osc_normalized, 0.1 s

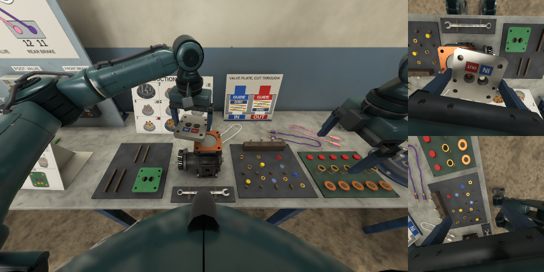R 333 -348 1046, 0 0 -100, -100 -1 0, 110. L 452 37 1027, 0 1 -100, 21 98 1, 99. Base. Head 0 46. Camera 111 0 1324, 70 0 -72, 0 -100 0

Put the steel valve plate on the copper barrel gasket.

[0.000, 0.000, 0.000, 0.000, 0.000, 0.000, -1.00, -0.014, -0.083, -0.018, 0.004, 0.000, 0.093, -0.60, 0.000, 0.000, 0.000, 0.000, 0.000]
